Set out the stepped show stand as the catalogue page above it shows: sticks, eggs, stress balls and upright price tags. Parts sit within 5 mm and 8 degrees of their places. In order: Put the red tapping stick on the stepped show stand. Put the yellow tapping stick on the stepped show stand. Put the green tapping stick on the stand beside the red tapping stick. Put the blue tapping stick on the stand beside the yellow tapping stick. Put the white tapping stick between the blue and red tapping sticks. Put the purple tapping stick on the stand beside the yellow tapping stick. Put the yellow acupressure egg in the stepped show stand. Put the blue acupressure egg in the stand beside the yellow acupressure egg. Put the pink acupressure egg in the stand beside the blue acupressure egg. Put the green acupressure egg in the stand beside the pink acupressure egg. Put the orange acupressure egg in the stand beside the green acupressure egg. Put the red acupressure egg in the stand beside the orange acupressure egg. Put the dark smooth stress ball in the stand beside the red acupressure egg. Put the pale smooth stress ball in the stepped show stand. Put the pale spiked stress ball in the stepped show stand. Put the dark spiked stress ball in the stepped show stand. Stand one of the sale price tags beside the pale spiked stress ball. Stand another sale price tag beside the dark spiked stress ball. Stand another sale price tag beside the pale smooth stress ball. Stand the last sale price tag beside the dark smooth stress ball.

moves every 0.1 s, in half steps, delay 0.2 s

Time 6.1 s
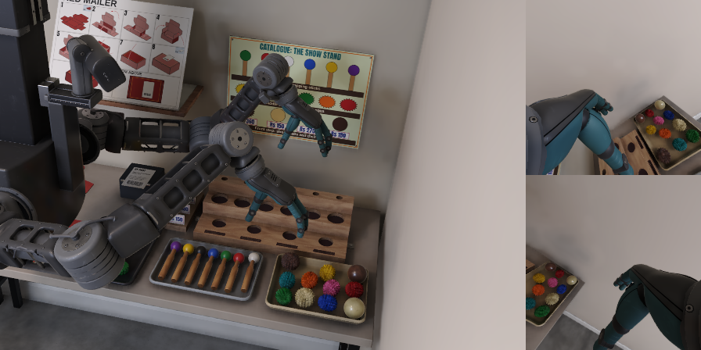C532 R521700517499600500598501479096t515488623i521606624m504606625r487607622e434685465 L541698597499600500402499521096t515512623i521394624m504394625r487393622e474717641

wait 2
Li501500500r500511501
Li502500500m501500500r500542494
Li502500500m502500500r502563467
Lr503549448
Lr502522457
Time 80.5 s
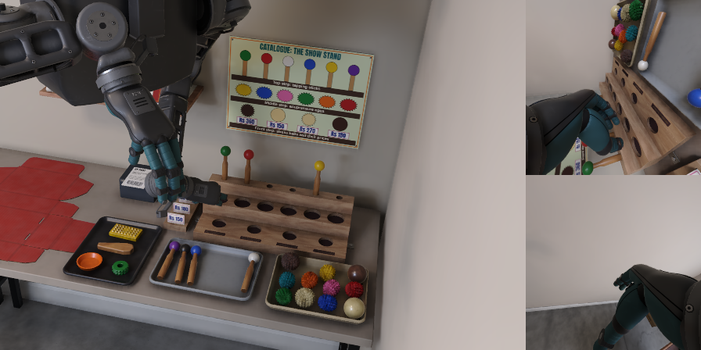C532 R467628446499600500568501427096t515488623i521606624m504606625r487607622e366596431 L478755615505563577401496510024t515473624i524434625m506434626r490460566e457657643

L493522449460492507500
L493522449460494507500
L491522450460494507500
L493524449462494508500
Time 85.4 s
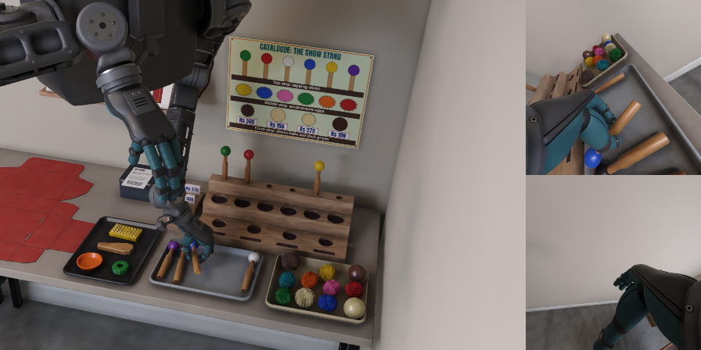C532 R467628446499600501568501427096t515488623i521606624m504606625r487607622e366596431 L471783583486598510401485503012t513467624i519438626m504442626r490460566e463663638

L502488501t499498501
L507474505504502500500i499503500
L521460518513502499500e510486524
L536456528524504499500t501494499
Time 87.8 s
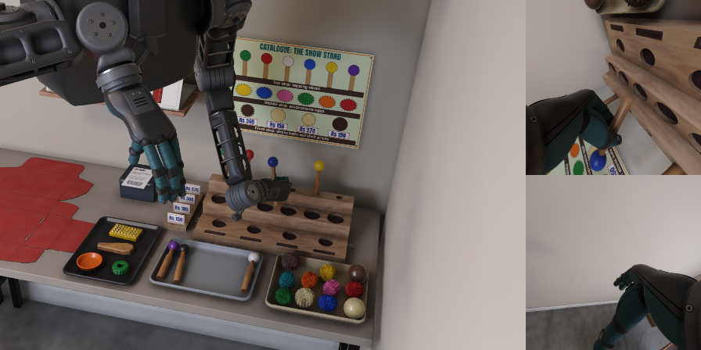C532 R467628446499600500568501427096t515488623i521606624m504606625r487607622e367596431 L529748638499512599402481501010t514466625i518440626m504442626r490460566e479666640

L556484552537506500500
L547496548532506501500
L532510531522504500500
L517520516511502500500
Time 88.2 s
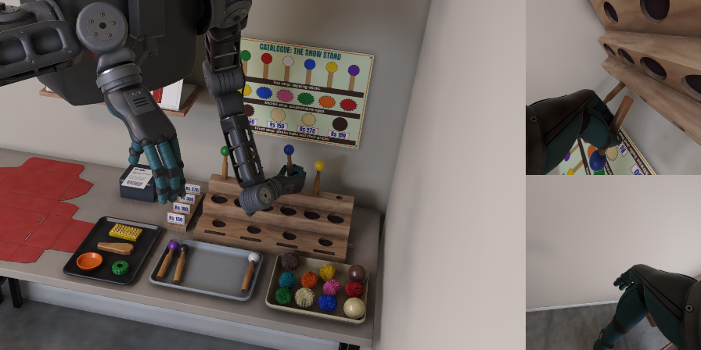C532 R467628446499600501568501427096t515488623i521606624m504606625r487607622e366596431 L540744649503486599402481500010t514466625i518440626m504442626r490460566e487668638

L505518504504500502500
hold
hold
hold
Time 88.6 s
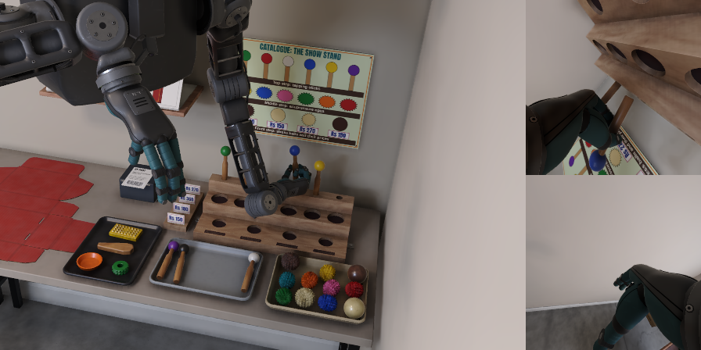C532 R467628446499600500568501427096t515488623i521606624m504606625r487607622e366596431 L542746651503481598402480500010t514466625i518440626m504442626r490460566e489670635

hold
L501500503502500501500
L500500504506500502500
L498502504510500507500
L496504505512500507500
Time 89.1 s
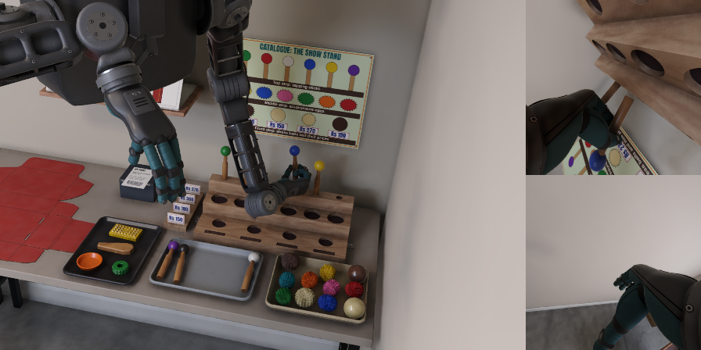C532 R467628446499600500568501427096t515488623i521606624m504606625r487607622e366596431 L542746651503480598402480499010t514466625i518440626m504442626r490460566e489670635

L496504505514500508500
L497502507514500508500
L498502506512500507500
L498502506508500506500
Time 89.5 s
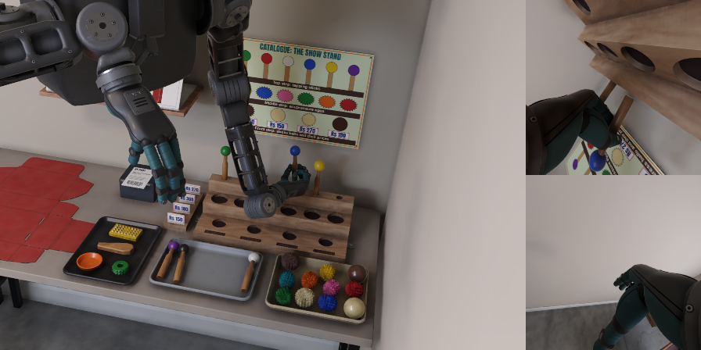C532 R467628446499600501568501427096t515488623i521606624m504606625r487607622e366596431 L542747652505472596403475498010t514466625i518440626m504442626r490460566e490671632

hold
hold
hold
L501504498
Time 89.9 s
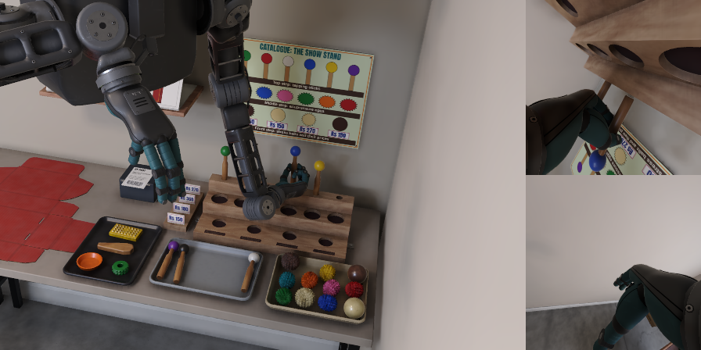C532 R467628446499600500568501427096t515488623i521606624m504606625r487607622e366596431 L542747653506467594404472496010t514466625i518440626m504442626r490460566e490672631

L500508496
L500510496
L501510498
hold
hold
